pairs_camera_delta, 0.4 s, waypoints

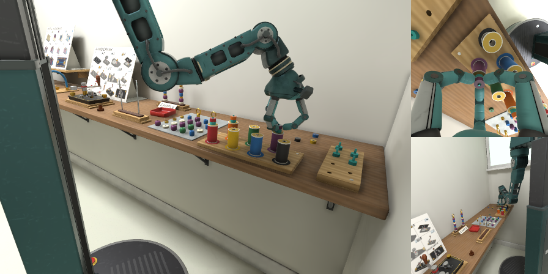R 203 -21 627, -3 93 37, -96 -13 26, 18, tips 0 -18 136, 15 8 136, -15 9 136. Base. Camera 278, 3 -93 -36

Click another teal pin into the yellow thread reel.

position x=-3 y=-28 z=-6 rotation rx=+0.0 ry=+0.5 rz=+0.2 grip=+9 thumb thumb_x=+0 thumb_y=-4 thumb_z=+0 index index_x=+4 index_y=+2 index_z=+0 middle middle_x=-4 middle_y=+2 middle_z=+0 | base forward=+0 left=+0 turn_left=+0.0
